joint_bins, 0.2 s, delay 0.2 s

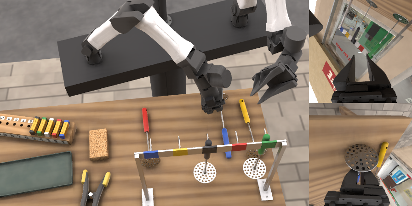R joints 46 41 87 24 94 62, 400 96 27, 37 29 -88, 21 90 38, 4. L joints 1 17 123 -53 43 40, 529 149 239, 67 -74 4, 60 51 -62, 32. Camera 1116 -246 1228, -55 8 -83, 26 96 -8

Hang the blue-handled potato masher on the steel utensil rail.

127 119 130 131 125 123 0 128 128 128 128 128 128 107
